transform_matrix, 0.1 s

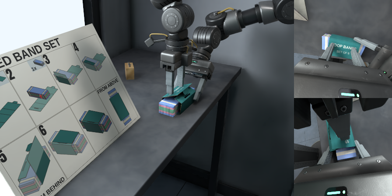R 362 9 23, -9 66 -74, 99 14 0, 68. L 368 58 68, 0 0 -100, 14 -99 0, 54. Base. Camera -138 764 467, 59 -67 -45, -75 -66 0
right matrix: -0.101 0.991 -0.090 0.362 0.738 0.135 0.661 0.009 0.667 0.000 -0.745 0.023; gripper: 0.068
left matrix: 0.991 0.136 -0.003 0.368 0.136 -0.991 0.002 0.058 -0.002 -0.002 -1.000 0.068; gripper: 0.054
base: 0.000 0.000 0.000

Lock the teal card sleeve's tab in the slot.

right matrix: -0.100 0.991 -0.090 0.362 0.738 0.134 0.661 0.009 0.667 0.000 -0.745 0.023; gripper: 0.067
left matrix: 0.991 0.136 -0.001 0.368 0.136 -0.991 0.002 0.058 -0.001 -0.002 -1.000 0.063
